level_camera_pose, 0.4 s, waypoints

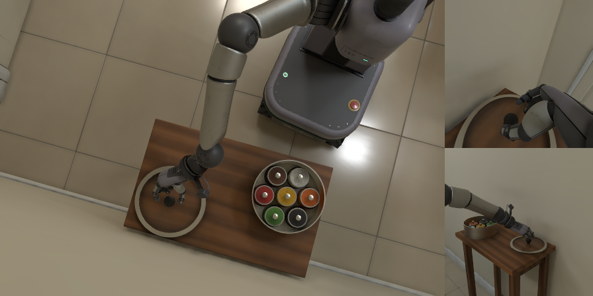R -140 1323 10, -8 77 -63, -99 0 13, 30, tips 12 10 104, 13 68 106, 5 37 62, -8 34 55. Base. Camera 1388, 0 99 11, 100 0 0
R465831252492577437401500513030t500500500i500500500m500500500r500500500 B500500500

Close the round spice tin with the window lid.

R465836252493576436401500512030
